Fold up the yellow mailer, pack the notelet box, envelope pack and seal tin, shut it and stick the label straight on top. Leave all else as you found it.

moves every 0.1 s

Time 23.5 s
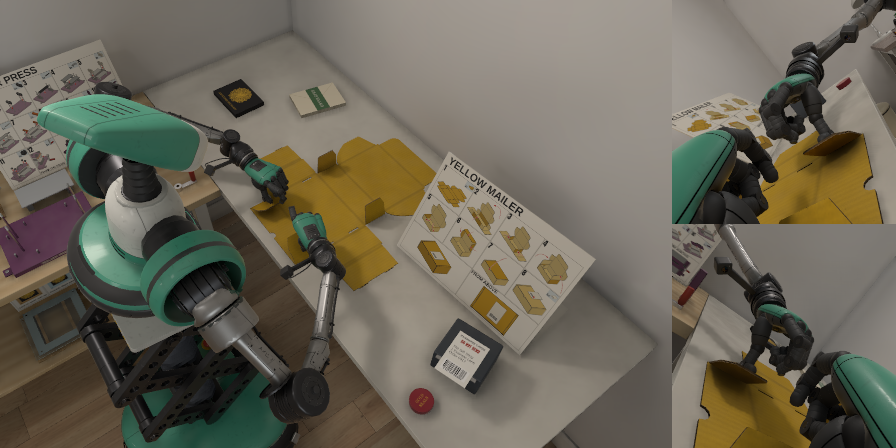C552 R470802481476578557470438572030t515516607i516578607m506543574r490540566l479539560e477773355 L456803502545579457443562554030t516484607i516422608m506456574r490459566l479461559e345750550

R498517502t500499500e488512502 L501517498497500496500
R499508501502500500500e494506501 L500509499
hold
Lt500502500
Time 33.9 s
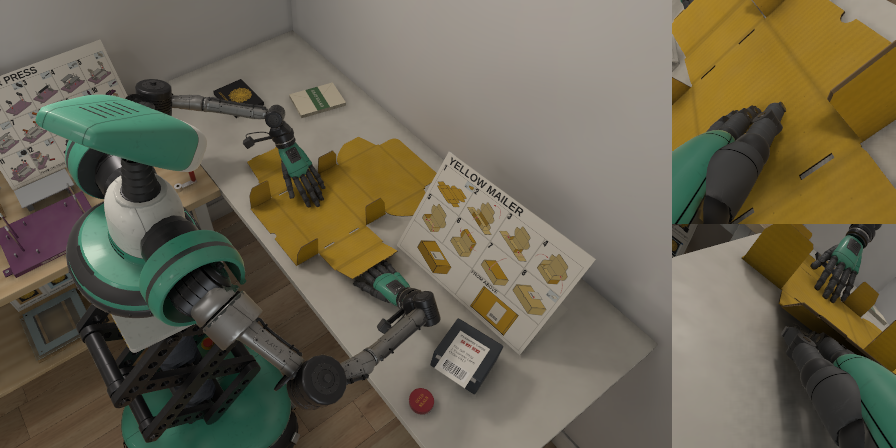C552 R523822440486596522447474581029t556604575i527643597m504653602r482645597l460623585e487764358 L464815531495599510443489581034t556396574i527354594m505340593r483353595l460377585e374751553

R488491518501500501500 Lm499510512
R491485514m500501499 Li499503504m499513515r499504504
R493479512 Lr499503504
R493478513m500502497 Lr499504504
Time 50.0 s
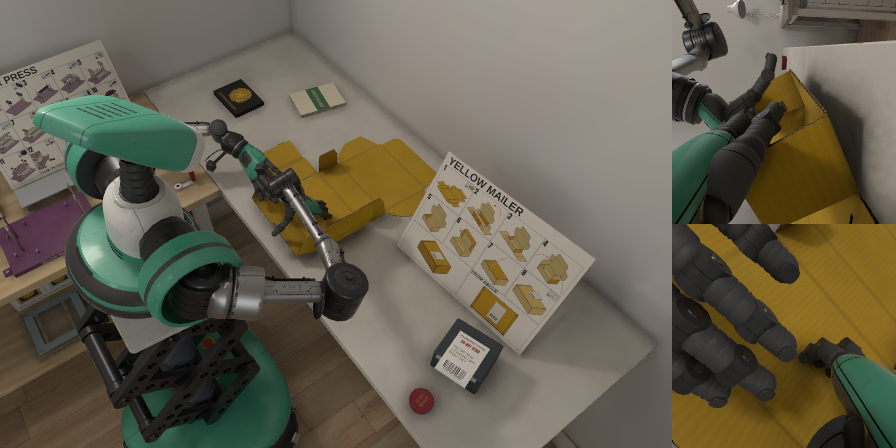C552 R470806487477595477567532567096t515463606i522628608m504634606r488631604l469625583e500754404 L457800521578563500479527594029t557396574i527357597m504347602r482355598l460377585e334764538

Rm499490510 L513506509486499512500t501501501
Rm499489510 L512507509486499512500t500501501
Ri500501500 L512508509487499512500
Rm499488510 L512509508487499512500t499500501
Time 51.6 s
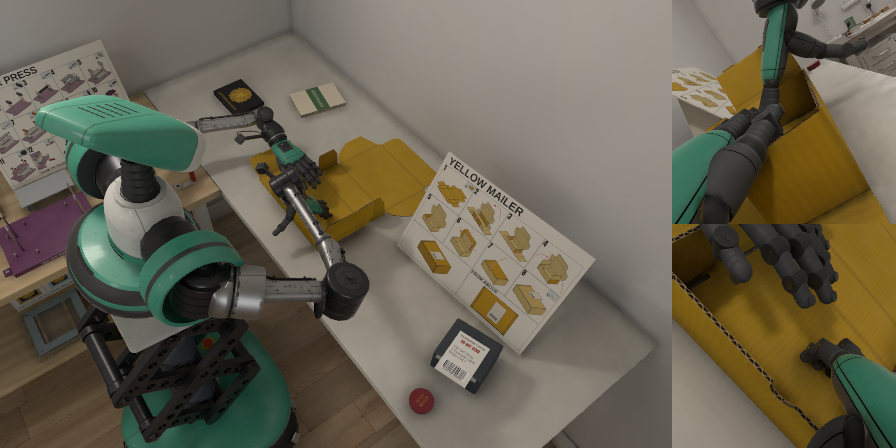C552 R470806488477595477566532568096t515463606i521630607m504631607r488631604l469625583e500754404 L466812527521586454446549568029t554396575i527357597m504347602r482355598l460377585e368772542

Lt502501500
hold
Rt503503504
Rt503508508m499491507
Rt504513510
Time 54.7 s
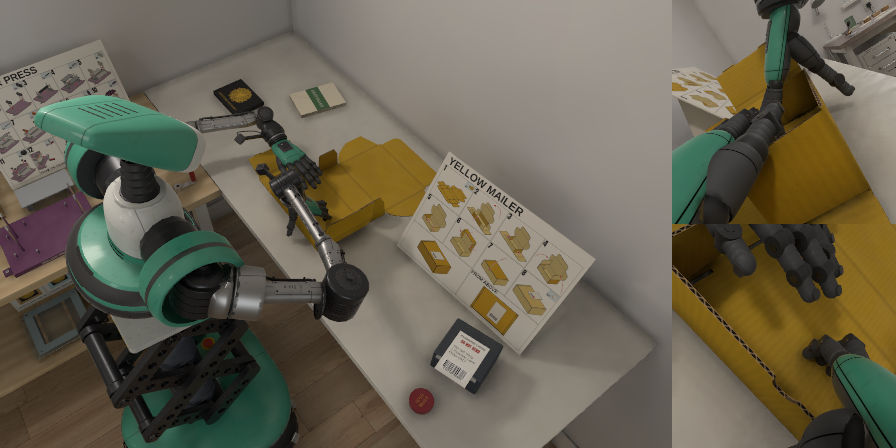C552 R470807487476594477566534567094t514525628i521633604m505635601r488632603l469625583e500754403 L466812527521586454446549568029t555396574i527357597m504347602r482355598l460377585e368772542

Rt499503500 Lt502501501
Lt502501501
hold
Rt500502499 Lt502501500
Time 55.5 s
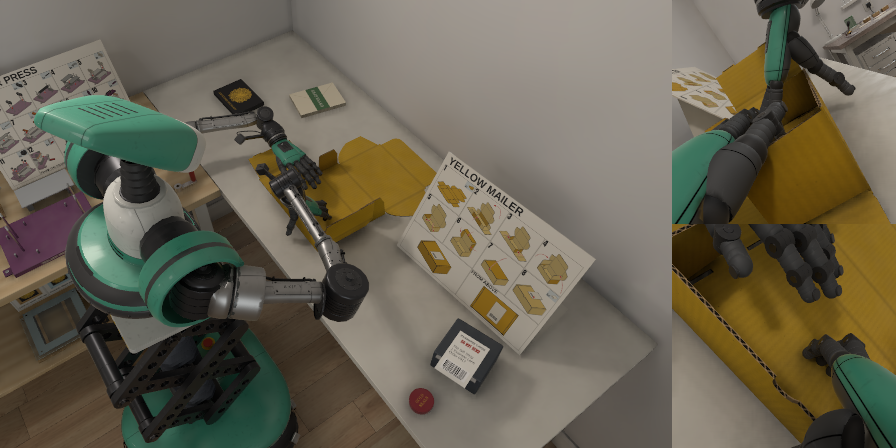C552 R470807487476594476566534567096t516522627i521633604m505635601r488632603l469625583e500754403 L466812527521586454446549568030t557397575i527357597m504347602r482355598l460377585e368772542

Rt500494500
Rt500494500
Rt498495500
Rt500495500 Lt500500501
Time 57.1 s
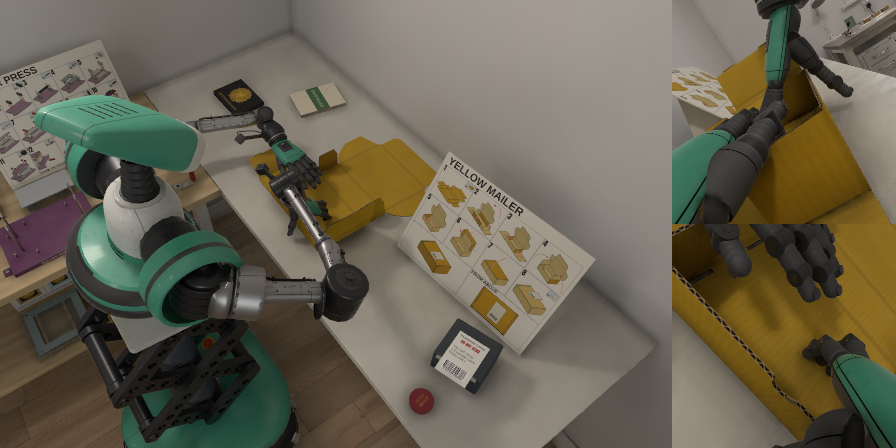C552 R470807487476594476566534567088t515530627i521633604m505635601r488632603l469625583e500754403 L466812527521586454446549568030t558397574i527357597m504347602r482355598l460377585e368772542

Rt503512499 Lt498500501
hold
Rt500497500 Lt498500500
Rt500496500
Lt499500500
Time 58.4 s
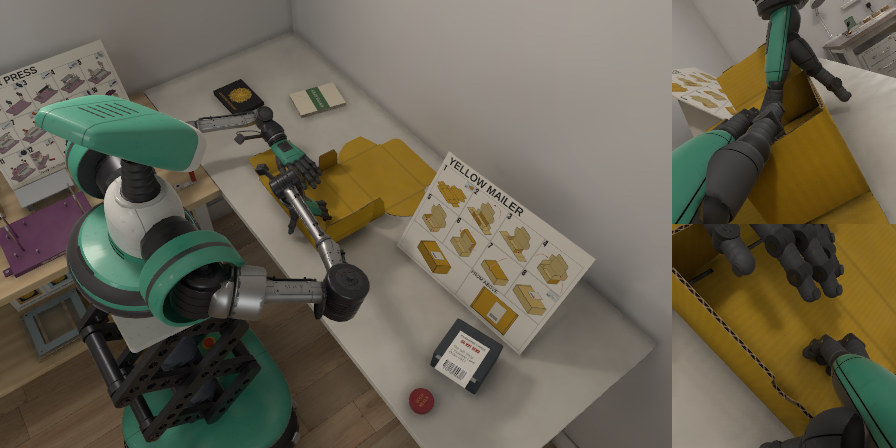C552 R470807487476594477566533567086t517533626i521633604m505635601r488633603l469625583e501754404 L465811527521586454446549568029t555396574i527357597m504347602r482355598l460377585e368772543

R492514490t500494501 L493506493 B511501500
R491513489t500494501 L491506492t501501501 B513501500
R491513488t500497500 L491505492t502501500 B513500500
R491513489t499503500 L491505493 B512500500
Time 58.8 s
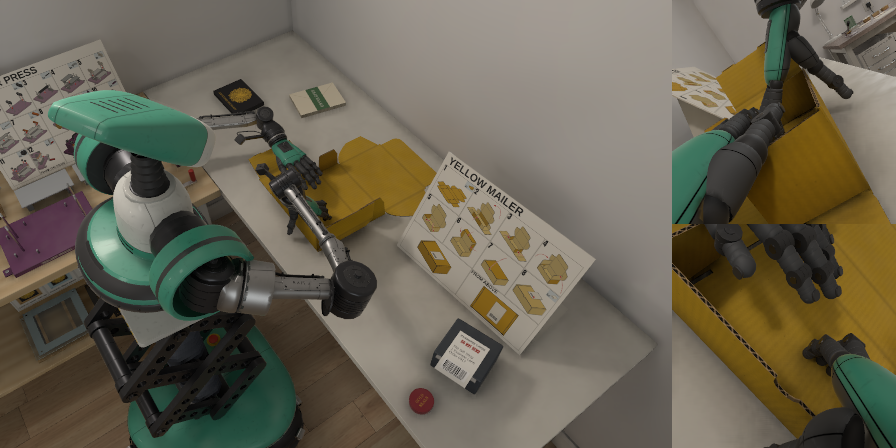C552 R470807487476594477566533567090t517529627i521633604m505635601r488632603l469625583e504755405 L466812527521586454446549568029t555396574i527357597m504347602r482355598l460377585e367772546

R492513489t499505499 L491505493 B511501500
R494513491t499505499 L493505494e490497500 B509501500
R496513493t498504499 L496505497 B506500500
Rt501501500
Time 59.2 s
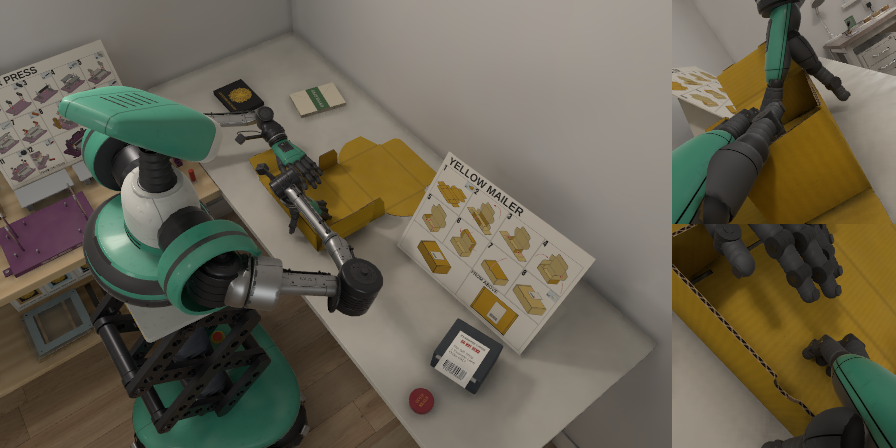C552 R470807487476594477566533567083t515535626i521632604m504635601r488632603l469625583e507755407 L466812527521586454446549568029t556396574i527357597m504347602r482355598l460377585e366771549

Rt501500500
Lt501501501
hold
L500505500
hold
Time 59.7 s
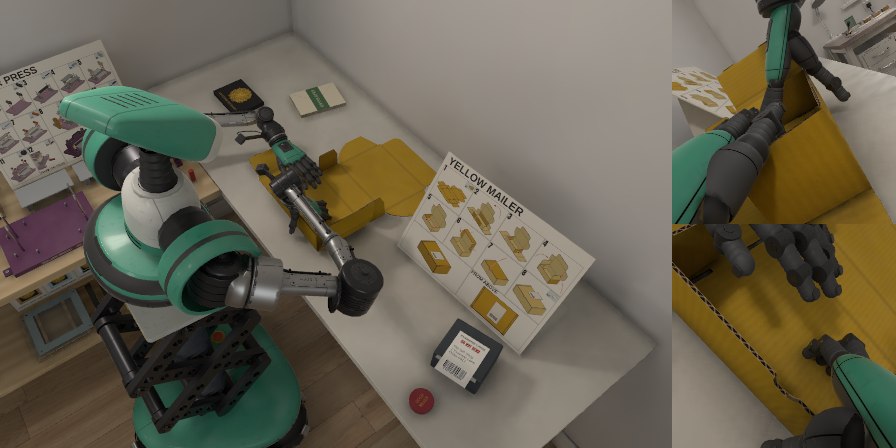C552 R470807487476594477566533567084t516535626i521633604m505635601r488632603l469625583e507755407 L466812527521586454446549568029t556396574i527357597m504347602r482355598l460377585e366771549

hold
R502501501500500500500 L502501501500500500500
Le500491506
Le500483510
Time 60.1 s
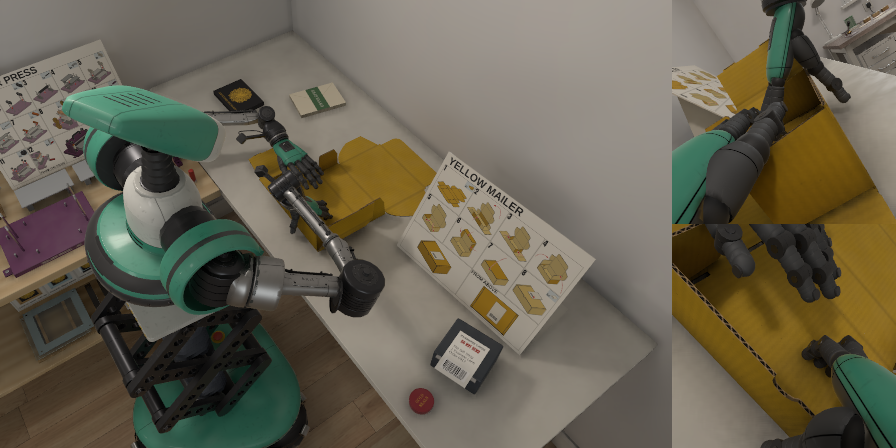C552 R470807487479595479567530568082t516535626i521632605m505633604r488631604l469625583e508755406 L466812527520586454446549568030t557397574i527357597m504347602r482355598l460377585e367769550

Le500481511
Rt499493501 L499501500e501482510
Rt499492501 Lt499500501e502483509
R500501500 Le503483508
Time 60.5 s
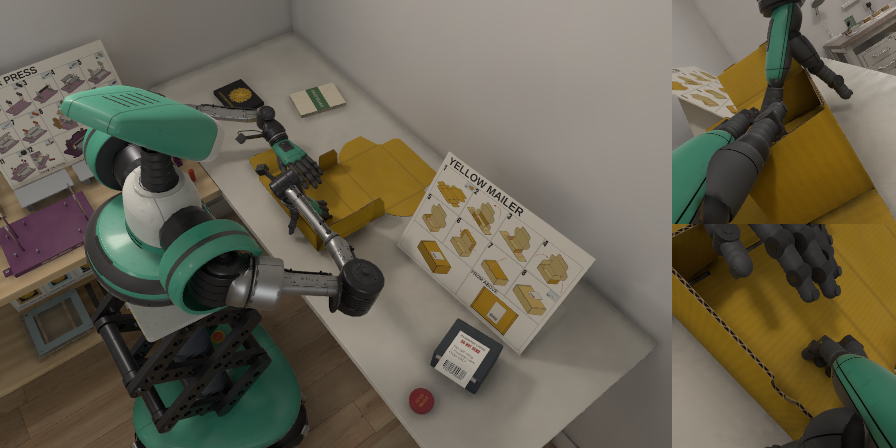C552 R470807487477595478567532567089t516529627i521632605m505633604r488631604l469625583e507755407 L466812527520587454446549568030t557397575i527357597m504347602r482355598l460377585e367761554

Rt500502500 Le504484508
Rt500506500 Lt498499500e504487506
Rt500506499
Rt499505499
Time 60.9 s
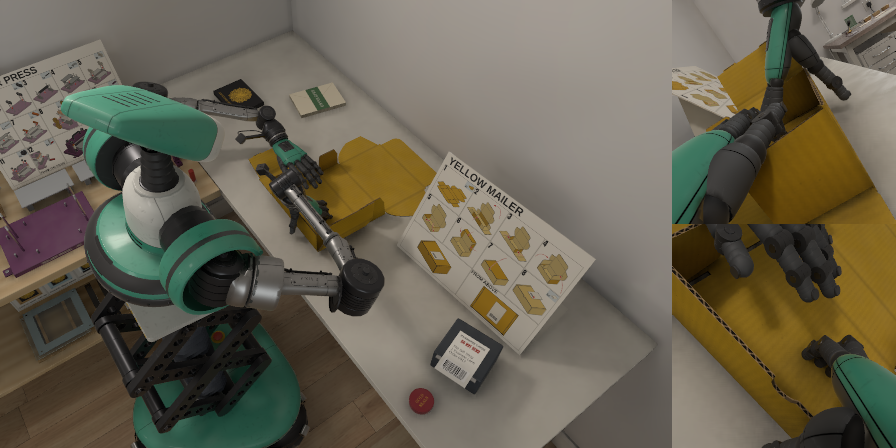C552 R470807487477595478567532567084t515534627i521632605m504633603r488631604l469625583e507755407 L466812527521586454446549568029t556396575i527357597m504347602r482355598l460377585e368756557

Lt500500499
Rt500501500
Rt500499500 Lt499500500
Rt499492501
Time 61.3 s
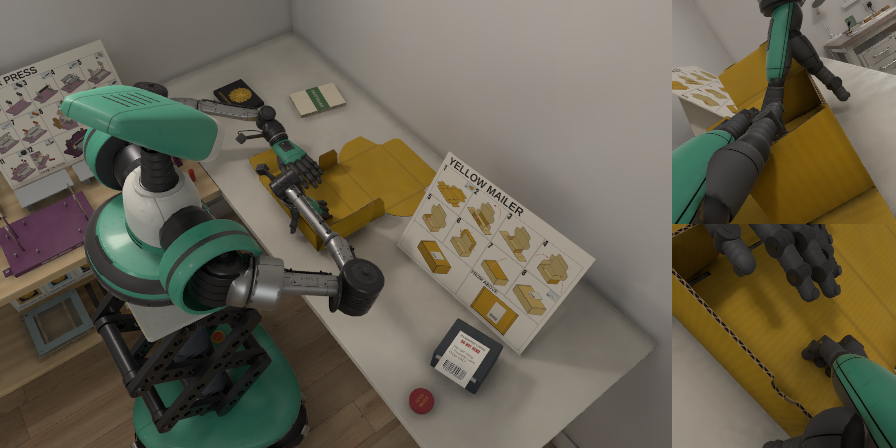C552 R470807487477595478567532567083t515535626i521632605m504633603r488631604l469625583e507755407 L466812527520586454446549568029t555396574i527357597m504347602r482355598l460377585e368756557

Lt499500501
R500504499497500503500t499492501 L500501500t499500501
R501510497493500506500t501501500
R500513496492500507500t500506499 L501499501
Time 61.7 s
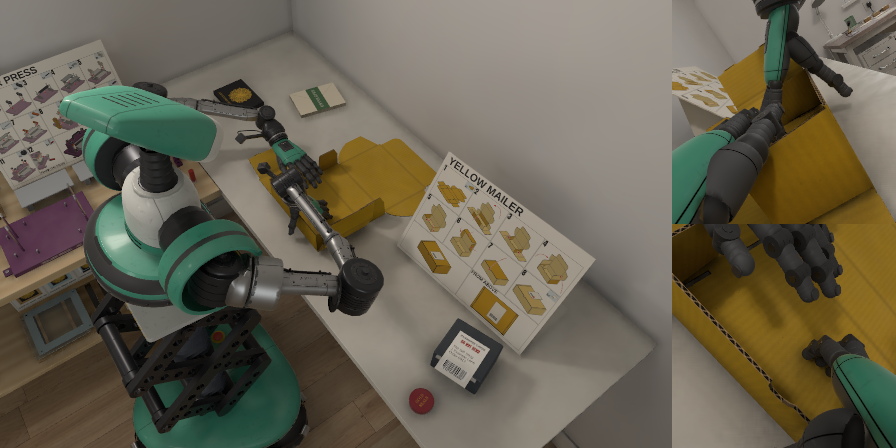C552 R470806487475594476566535567090t514528627i521633604m505634602r488632603l469625583e507755407 L466811527521586454446549568029t554396575i527357597m504347602r482355598l460377585e368756557

R501501501501500499500t500508499 L501501501t501500500
R501501501501500499500t502504500 L502502501
Rt500497500 Lt501501500
Rt500496500 Lt501501500
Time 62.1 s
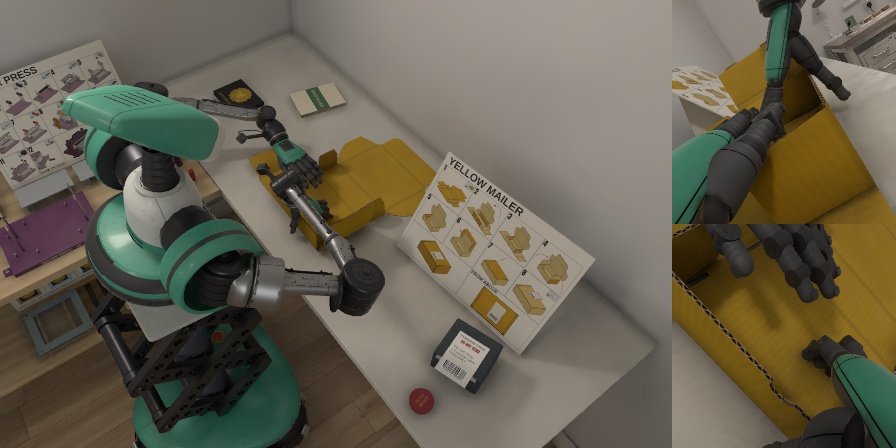C552 R471807488477595478566532567086t515531627i521632605m505632604r488631604l469625583e507755407 L466812528520586454446549568029t555396574i527357597m504347602r482355598l460377585e368756557

Rt500494500 Lt500501500
Rt500494500 Lt499500500
Rt500493501m500498502 Lt501500500
Rt500493501 Lt500500501
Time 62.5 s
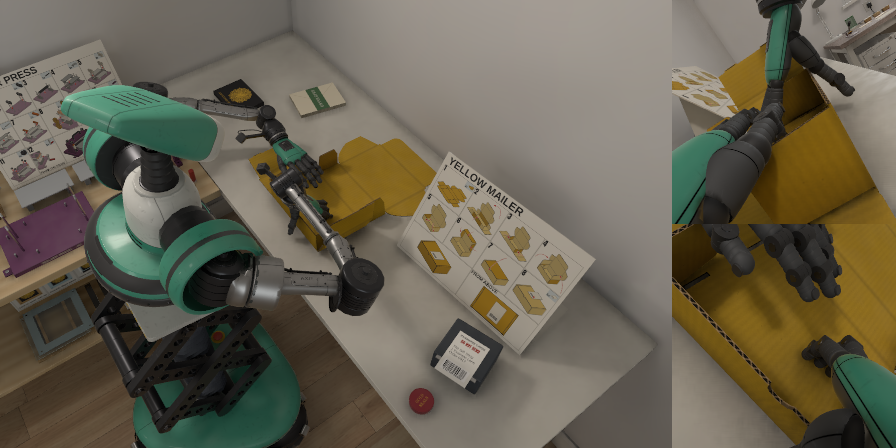C552 R471807488477595477566533567094t515523628i521632605m505633604r488631604l469625583e507755407 L466811527520586454446549568029t556396574i527357597m504347602r482355598l460377585e368756557

R500502499498500502500t501497500 L500498500t500500501
R498508496494500506500t500509499 L501487502501501502500t499500500
R497514493491501508500t499513499 L503478503500501504500
R501500500500500500500t504513499 L500503500500500500500
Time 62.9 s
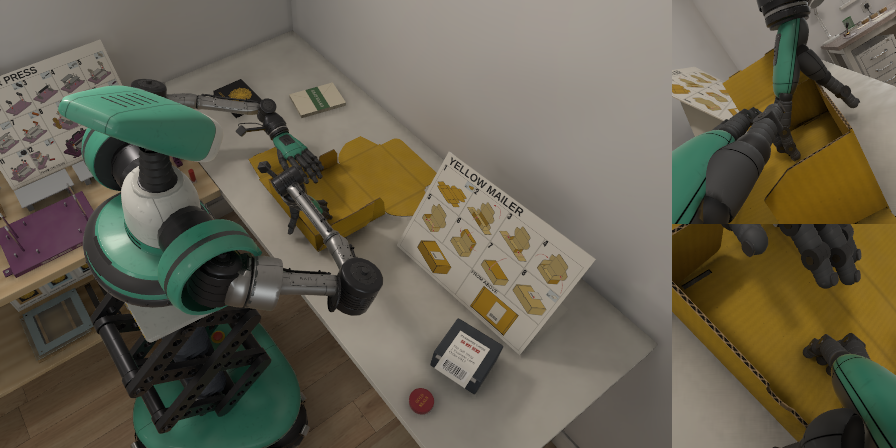C552 R470806487475594475566535566090t515530627i521634603m505636601r488633603l469625583e507755408 L466806528518587454445547569029t554396574i527357597m504347602r482355598l460377585e369754558

Rt502508499 Lt501500500
Rt501500500
Rt499498500 Lt500500501
Rt499499500
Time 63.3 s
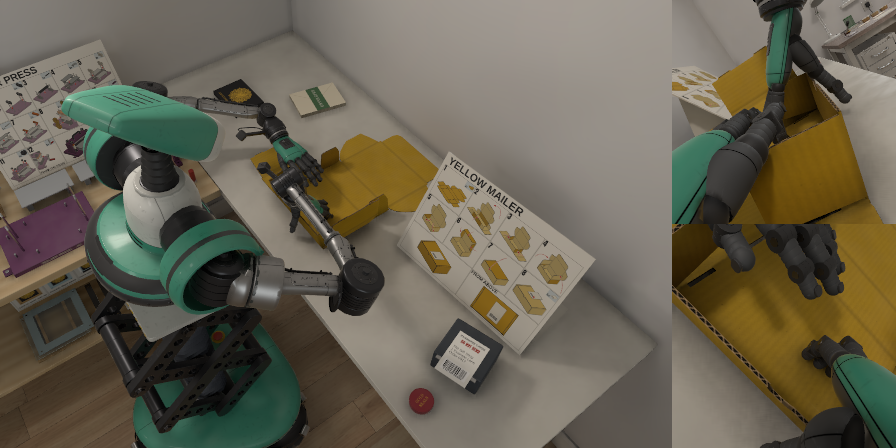C552 R471806488476594477566533567085t517532627i521632605m504632605r488631604l469625583e507755407 L466810528519587454446548569029t556396575i527357597m504347602r482355598l460377585e368755557

Rt501502500
R500501500m500498502
R500502500m500497502 L501499500t501500499
R498508497496500504500t503501499 L505486502496499505500
R497515493492500507500 L510470504492498511500
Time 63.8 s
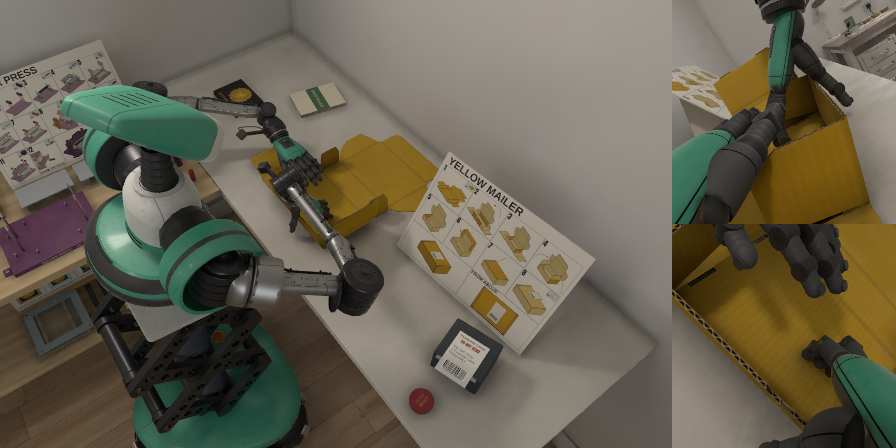C552 R470806488475594476566535567084t518533627i521632605m504633603r488631604l469625583e507756407 L467807528517586453444548567029t556396574i527357597m504347602r482355598l460377585e369755557

R497517493492500507500t516500498 L513468504490497514500t499500500
Rt513500499 L513477504489497514500t499500500e517493503
Rt511500499 L512482504488496514500
Rt509501499 L512483504488496514500
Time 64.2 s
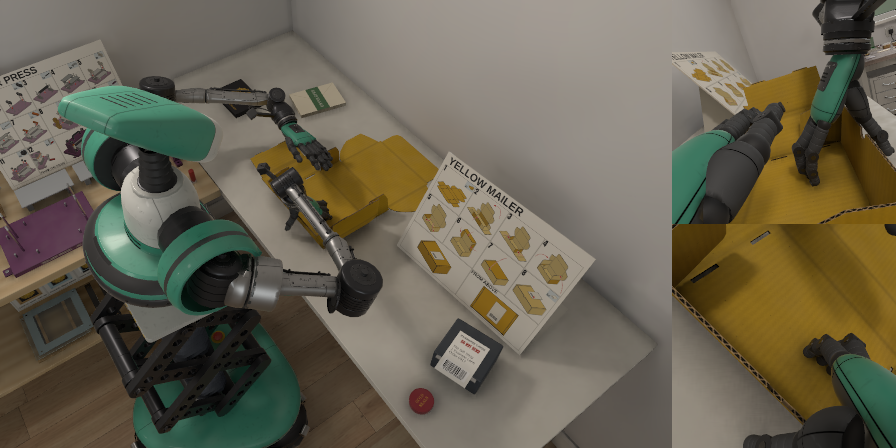C552 R470807487475594476566534567088t533531625i521634603m504635601r488633603l469625583e507756407 L471796529502580440431545557029t555396574i527357597m504347602r482355598l460377585e376752558

Rt509501499 L513486504489496514500
Rt507501499 L514490506490496514500
L516496508491497515500
L519503510492497516500
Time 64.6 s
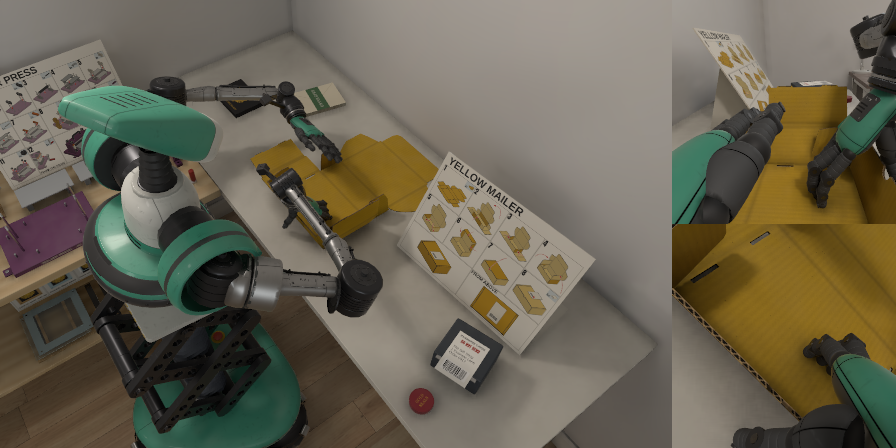C552 R470807487476594477566534567088t542531624i521634603m504635601r488633602l469625583e507756407 L475791530489569429419536547029t555396574i527357597m504347602r482355598l460377585e384752558

L521510513493498516500e535508491
L522515515493498517500e541511486
L520518513493498517500e543510482
L516519510494499516500e542506480
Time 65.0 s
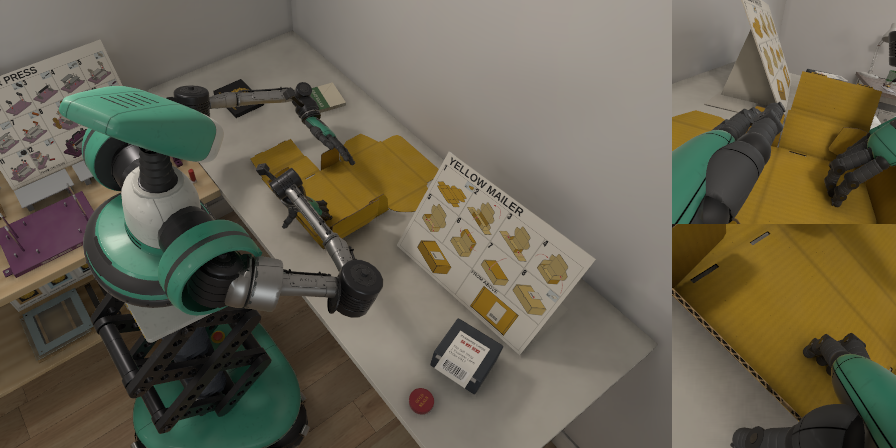C552 R470807487476594477566534567088t542531624i521634603m504635601r488633603l469625583e507756407 L483795535476557421411519541029t555396574i527357597m504347602r482355598l460377585e401756552

L505516503496499511500e522505488
L495511496498500505500e495505500
L488504493502500497500e475503511
L485503490506501492500
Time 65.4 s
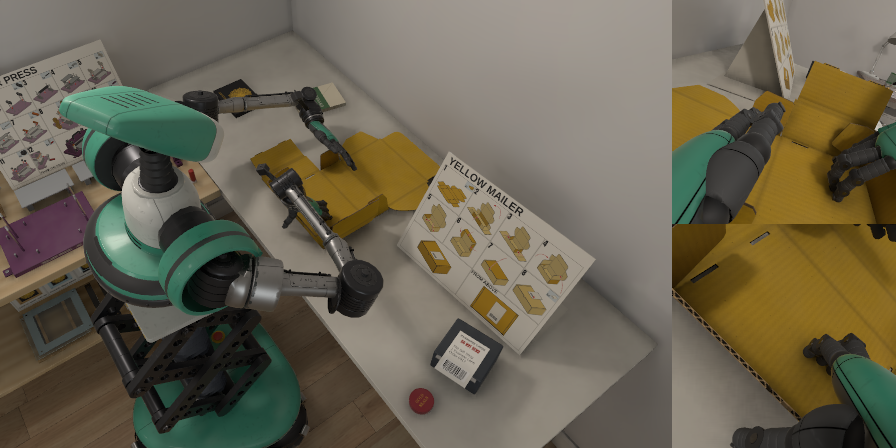C552 R470807487476594477566533567088t542531624i521634603m504635601r488633603l469625583e507756407 L483798534472553420410514541029t555396574i527357597m504347602r482355598l460377584e403757551

L482504489507501488500l501501501
L480505488506502486500
L479507489506503486500l501501502
L480509489506504486500l500501502
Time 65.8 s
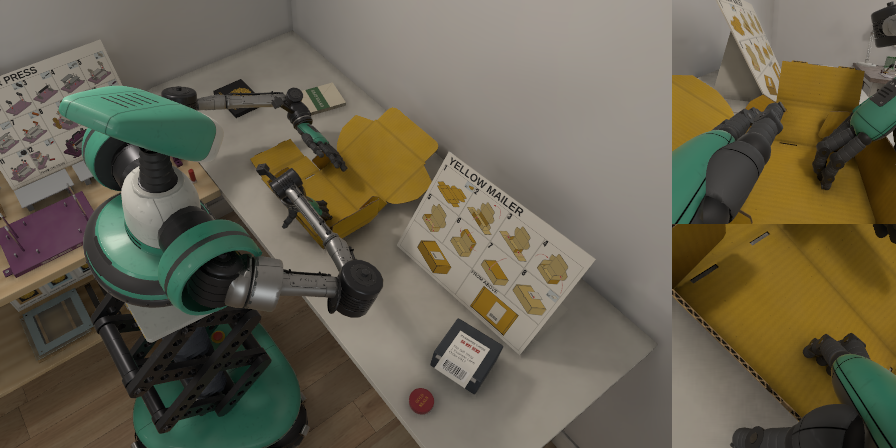C552 R470807487476594477566533567088t542531624i521634603m504635601r488633603l469625583e507756407 L476798531483567428416528546029t555396574i527357597m504347602r482355598l461376584e388758555

L481511490506504486500
L481513490506505486500
L482515491506505486500
L484516492507504486500
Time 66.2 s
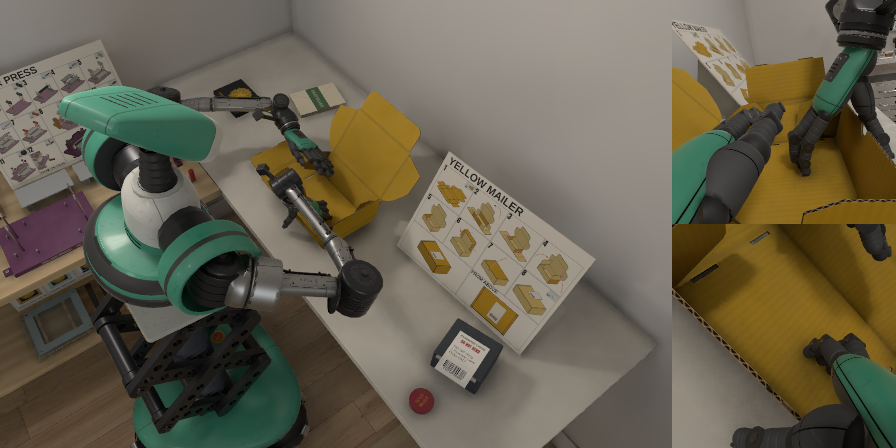C552 R470807487476594477566534567088t542531624i521634603m504635601r488633603l469625583e507756407 L469802527495577437428541555029t555396574i527357597m504347602r482355598l460377585e377759556

L486518493507504486500e480500500
L488519494507504486500
L490520495508503487500
L492520495508502488500
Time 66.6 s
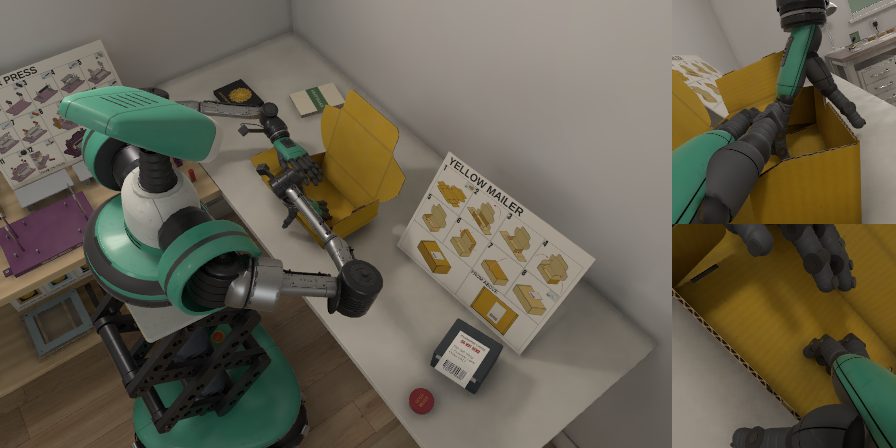C552 R470807487476594477566534567088t542531624i521634603m504635601r488633603l469625583e507756407 L464808525510584447440548564029t555396574i527357597m504347602r482355598l460377586e369759556

L495517494504501493500
L498516493500501499500t500500501l499501500
L498517493499501502500t500500501
Lt503502502l499500499
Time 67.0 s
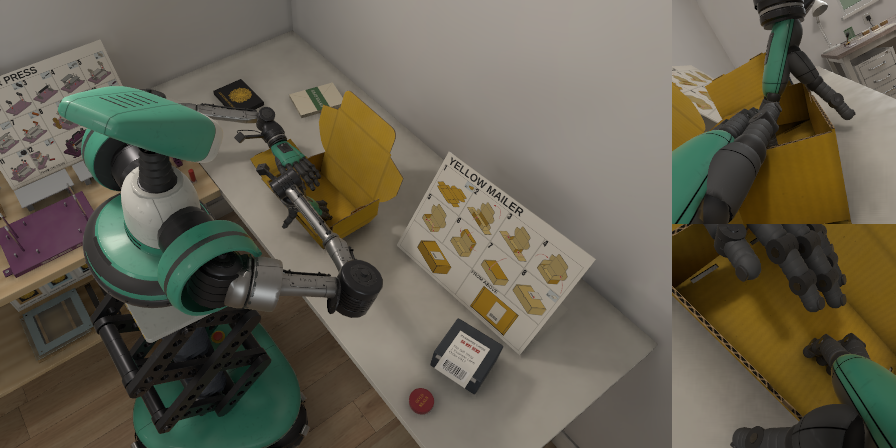C552 R470807487476594477566534567088t542532624i521634603m504635601r488633602l469625583e507756407 L464810523514585449444549567027t552394573i527357597m504347602r482355598l460379586e368760555

Rt496501501 Ll500499499
Rt492502502 Lt503502502l500499499
Rt490502502 Lt504503502
Rt490502501 L497516497499499499500l501501501
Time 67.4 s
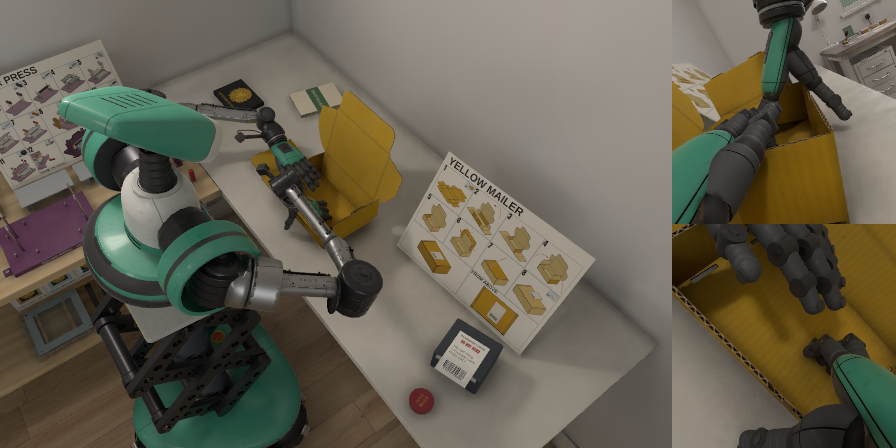C552 R470807487476594477566534567086t535533626i521634603m504635601r488633602l469625583e507756407 L464810523513585450443548567027t552394574i527357597m504347602r482355598l460377585e368760555

Rt490502500 L496516496499497499500t504503502
Rt491502500 L495516495t507504502l501500500
Ll500499500
Lt503502502
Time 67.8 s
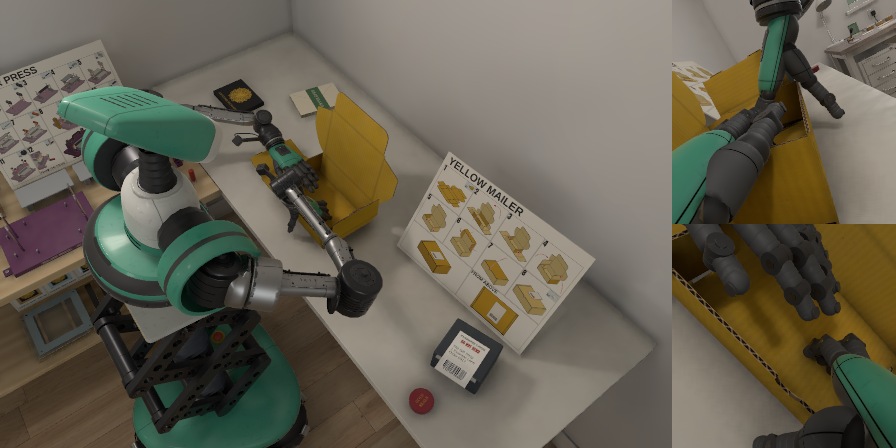C552 R470807487476594476566534567084t523535626i521634603m504635601r488633602l469625583e507756407 L463811522515585450442549565030t556397574i527357597m504347602r482355598l461377585e365759555

Lt503502502
hold
Ll500502502
R502501502500500500500 L502501502500500500500t500501501
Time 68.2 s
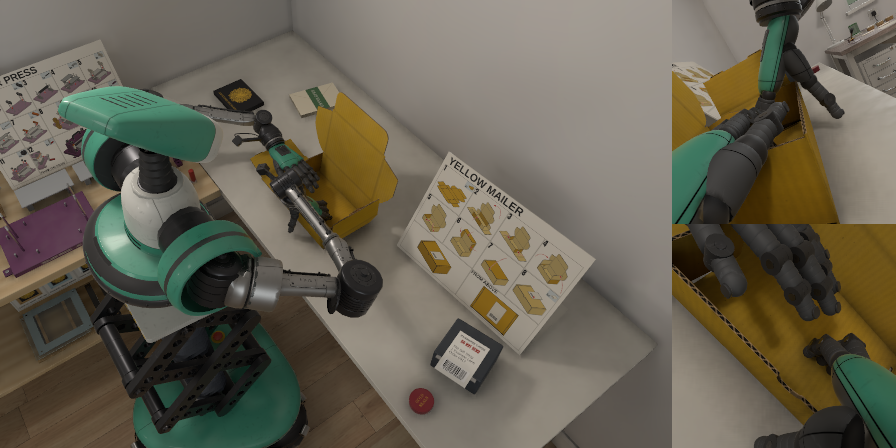C552 R470807487476594476566534567084t523535627i521634603m504635601r488633602l469625583e507756407 L463811522515585450442549565030t558397575i527357597m504347602r482355598l461377586e365759555

hold
Ll499500499
L499504499499500500500t501500500l499499498
hold
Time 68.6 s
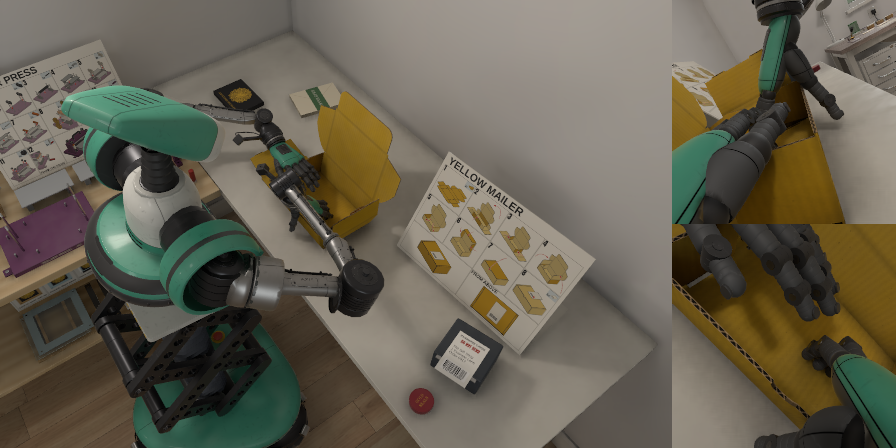C552 R471807488478595478567531567080t523536626i521632605m504631605r488631604l469625583e507756407 L463810522516585450442549565031t559398575i527357597m504347602r482355598l460378586e365759555

R499503499497500503500 Lt500499499l500499498
R498509496493500507500 L499511499498500501500t497498500l500499499
R497515493490500510500 L498516498t496498500
R497517493491500509500 L498516498t496499500l500498499
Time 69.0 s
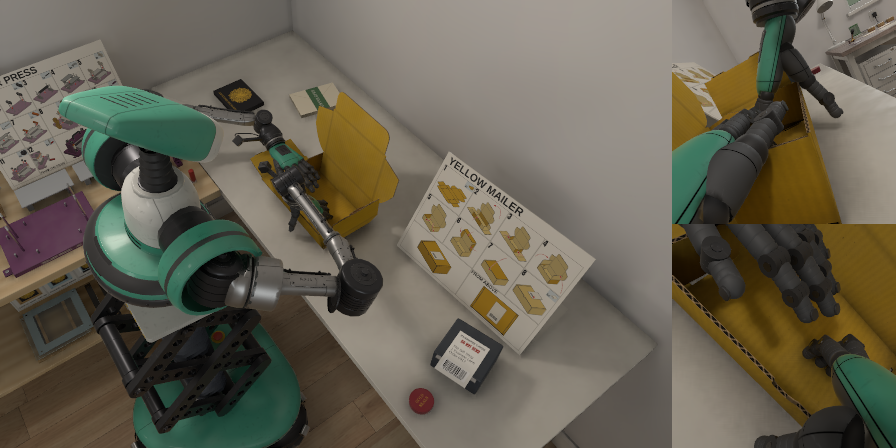C552 R470806487474593475566536566082t523536626i521633604m504633602r488632603l469625583e507756407 L463811522516585449442549565030t558397574i527357597m504347602r482355598l460377584e366760555

Lt499500501l500499500
L499515500t499500501l500501502
hold
L499513501t502502502l500503503
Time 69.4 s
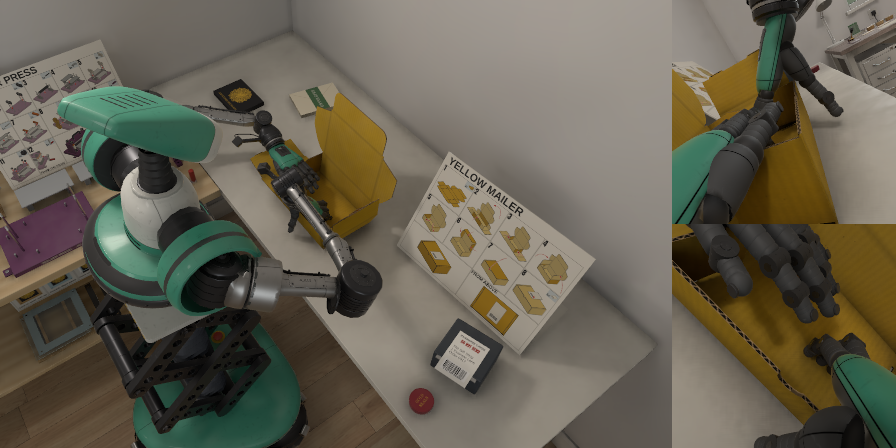C552 R470807487475594476566535567084t523535627i521635602m505634601r488634602l469625583e507756407 L463811522515585450442549565028t553394573i527357597m504347602r482355598l460376584e365760555

L499506500t504503502l500503503
R499516495 L500497501t501502502l500502501
L504488503496500502500t501502502l500499498
L508480506495499504500
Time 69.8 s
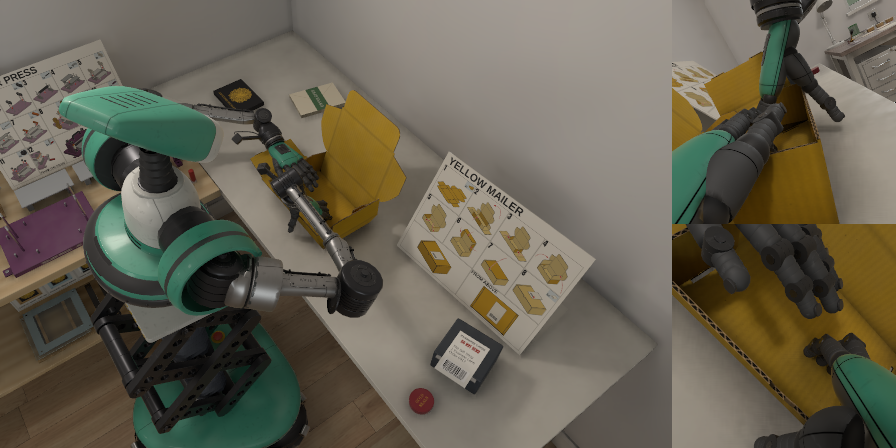C552 R470807487475594476566535567084t523535627i521634603m504634601r488634602l469625583e507756407 L462810522514585449441548565030t555397575i527357597m504347602r482355598l460379587e365759555

Rt497501500 L512475509494499506500t500500499
Rt495502500 L515474511493499508500t500499499
Rt494502500 L517474513492498509500e519493504
Rt495502500 L516476513493498509500
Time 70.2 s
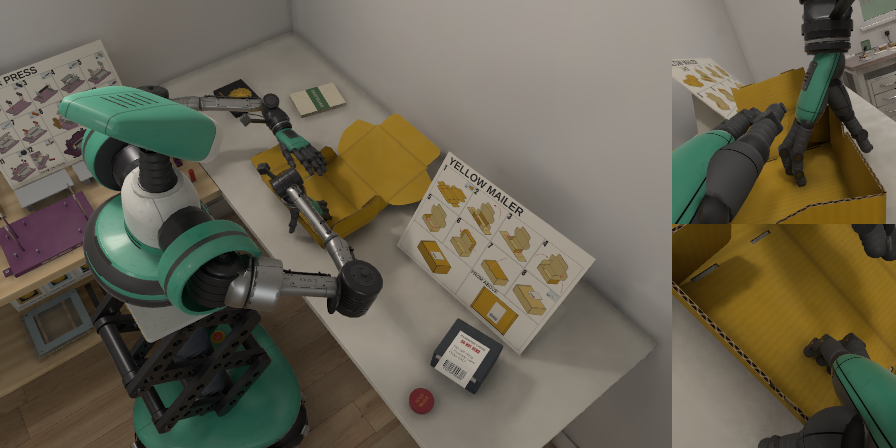C552 R470807487475594476566535567083t518536627i521635603m504634601r488634602l469625583e507756407 L468797526506580441434548558029t556396575i527357597m504347602r482355598l460378585e371757557

Rt495502499 L510486509496499506500
Rt495502499 L504497503
L502501501
hold
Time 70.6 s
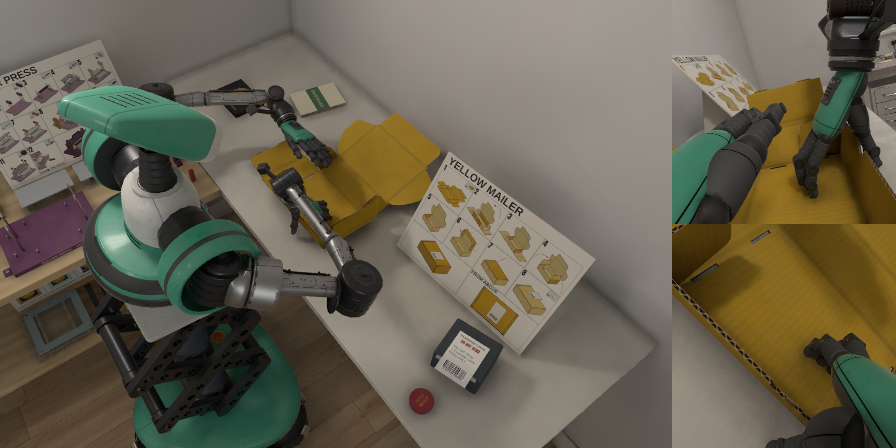C552 R470807487475594476566535567082t512538626i521635603m504634601r488634602l469625583e507756407 L470793528502579438431546556029t555396575i527357597m504347602r482355598l460378585e374756557

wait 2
L502502502
L503503502
L504503502
hold
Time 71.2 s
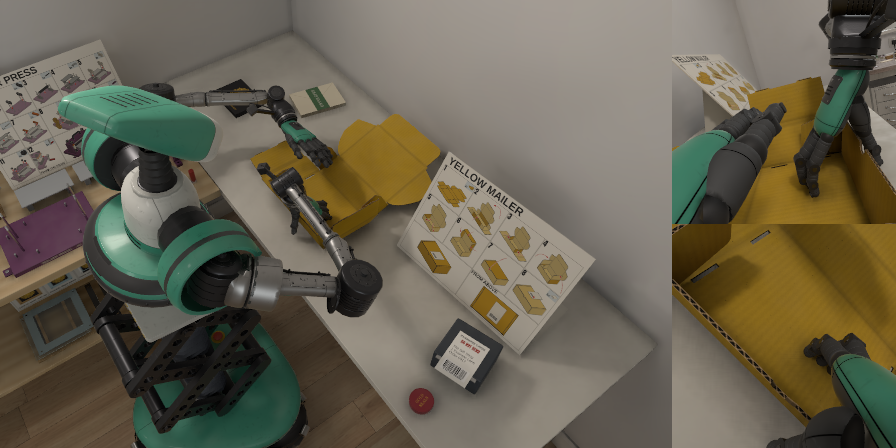C552 R470807487475594476566535567082t512538626i521635603m504634601r488634602l469625583e507756407 L470794528502579438431546556029t555396575i527357597m504347602r482355598l460378585e375756557

hold
L503501502499500501500
L509500506496498506500
L516498511493496512500
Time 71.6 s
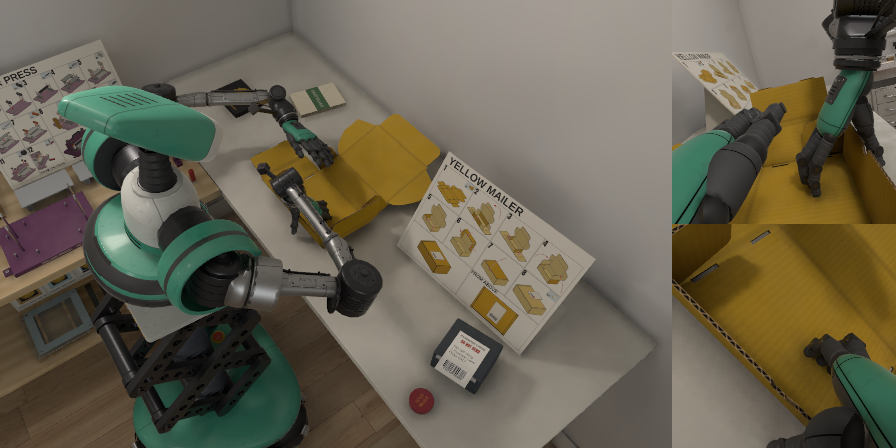C552 R470807487475594476566535567082t512538626i521635603m504634601r488634602l469625583e507756407 L470793528501578437430546555029t555396575i527357597m504347602r482355598l460378585e377757557

L520497514493495516500
L521498513493495516500
L520503513493495515500
L518509512493495515500
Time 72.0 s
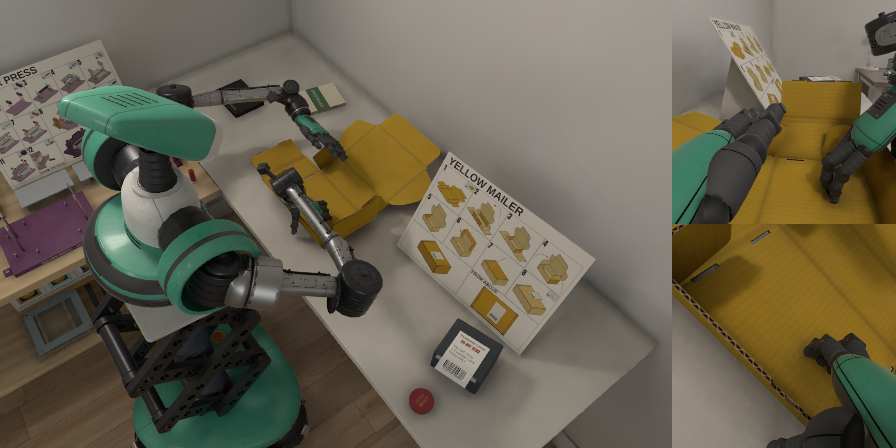C552 R470807487475594476566535567082t512538626i521635603m504634601r488634602l469625583e507756407 L479792534488569428417532545029t555396575i527357597m504347602r482355598l460378585e388757555

L516516511493496514500
L512520508494497511500
L503517501497499507500
L494512495
